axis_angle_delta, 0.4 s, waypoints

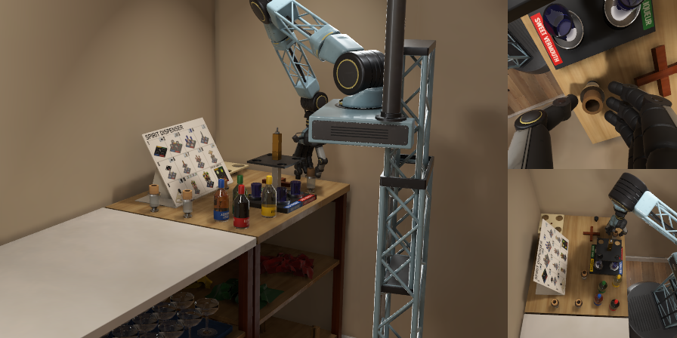R 323 -503 92, 1 1 -100, 78 -62 0, 50, tips 0 -38 176, 30 35 178, 0 35 178, -30 35 178. Base. Camera -310 2367 827, 28 -93 -24, -96 -29 1

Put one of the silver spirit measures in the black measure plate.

position: 0.0 0.0 0.0; gripper: 3.8; thumb: 0.0 0.8 0.0; index: 0.0 -0.7 0.0; middle: 0.0 -0.7 0.0; ring: 0.0 -0.8 0.0
